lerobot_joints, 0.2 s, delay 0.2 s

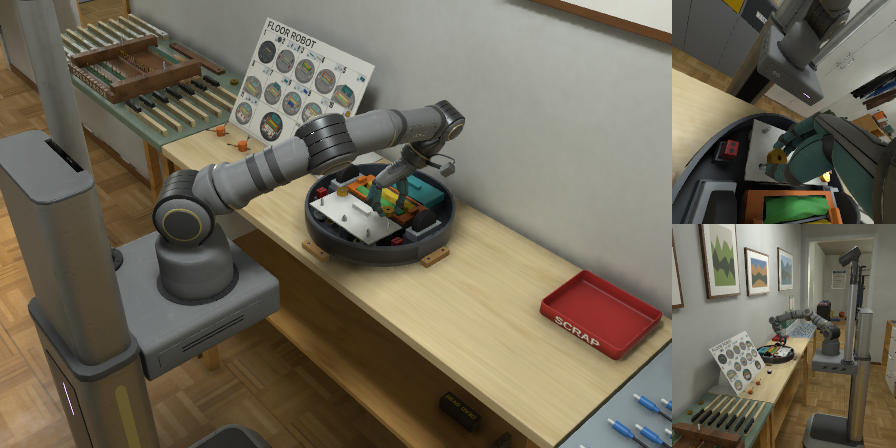R joints 41 60 51 65 -23 103 -144, 465 -83 96, 1 0 -100, -86 51 -1, 18, tips 13 23 105, 20 53 105, 5 54 105. Torso joints 556. Base. Camera -392 -913 922, 53 61 -59, 76 -65 1
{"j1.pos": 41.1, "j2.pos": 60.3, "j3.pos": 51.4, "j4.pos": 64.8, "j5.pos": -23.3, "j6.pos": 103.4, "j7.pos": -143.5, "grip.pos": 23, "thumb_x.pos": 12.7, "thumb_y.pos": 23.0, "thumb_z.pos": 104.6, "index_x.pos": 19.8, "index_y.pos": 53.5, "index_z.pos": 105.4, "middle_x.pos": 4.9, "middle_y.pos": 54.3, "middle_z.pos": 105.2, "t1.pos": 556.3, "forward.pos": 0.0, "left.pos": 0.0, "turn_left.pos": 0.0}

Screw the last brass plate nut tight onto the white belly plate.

{"j1.pos": 40.8, "j2.pos": 60.8, "j3.pos": 51.3, "j4.pos": 64.7, "j5.pos": -23.6, "j6.pos": 103.1, "j7.pos": -143.8, "grip.pos": 4, "thumb_x.pos": 13.0, "thumb_y.pos": 33.3, "thumb_z.pos": 102.2, "index_x.pos": 19.0, "index_y.pos": 48.6, "index_z.pos": 104.1, "middle_x.pos": 4.8, "middle_y.pos": 48.5, "middle_z.pos": 103.0, "t1.pos": 556.3, "forward.pos": 0.0, "left.pos": 0.1, "turn_left.pos": 0.0}
